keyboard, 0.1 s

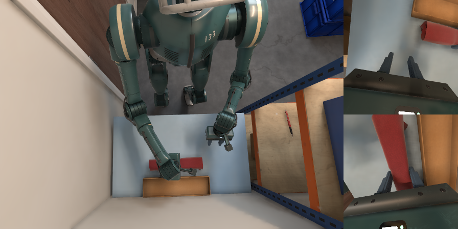R 34 967 -83, 17 98 3, 3 2 -100, 44. L 211 938 15, -1 91 -41, -100 -1 1, 40. Base. Camera 1032, 1 99 16, 100 -1 0

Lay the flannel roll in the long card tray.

R> x3
